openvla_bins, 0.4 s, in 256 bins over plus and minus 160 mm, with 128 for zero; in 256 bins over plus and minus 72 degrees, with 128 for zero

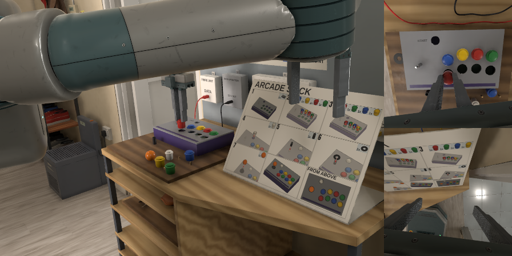R 267 -51 818, 8 95 31, 41 25 -88, 128. L -40 -38 1381, 8 95 31, 69 17 -70, 23. Base. Camera 496, -8 -95 -31

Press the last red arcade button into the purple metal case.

128 128 128 128 128 128 255 130 144 134 128 128 128 0 128 128 128
